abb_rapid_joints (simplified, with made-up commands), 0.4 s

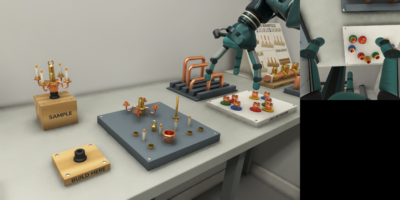R joints 54 32 71 41 -103 90, 416 -338 106, 3 -3 -100, -71 -71 0, 142, tips 0 -80 153, 69 40 153, -69 40 153. Torso joints 825. Camera 164 362 286, 60 -72 -36, -76 -65 4
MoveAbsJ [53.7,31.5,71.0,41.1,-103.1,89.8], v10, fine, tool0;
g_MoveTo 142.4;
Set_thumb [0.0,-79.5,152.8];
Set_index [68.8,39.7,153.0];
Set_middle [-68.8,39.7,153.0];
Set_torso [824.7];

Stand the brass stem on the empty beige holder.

MoveAbsJ [52.7,31.1,77.2,42.1,-106.7,94.6], v80, fine, tool0;
g_MoveTo 111.6;
Set_thumb [0.0,-66.8,152.8];
Set_index [53.0,30.8,152.9];
Set_middle [-53.0,30.8,152.9];
